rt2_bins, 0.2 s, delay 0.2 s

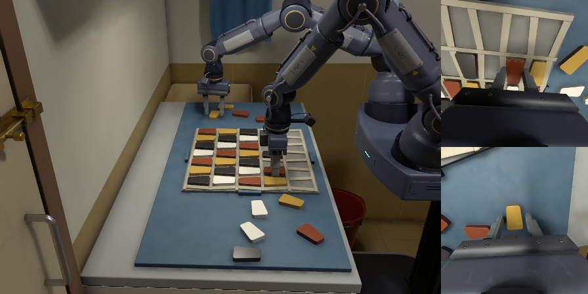R 640 -303 33, 0 0 -100, 98 -18 0, 48. L 443 104 40, 0 0 -100, -2 100 0, 35. Base. Camera 533 1101 650, 5 -88 -48, -100 -5 -2

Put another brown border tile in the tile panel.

0 128 128 128 128 128 128 237 128 128 128 128 128 128 139 128 128 128
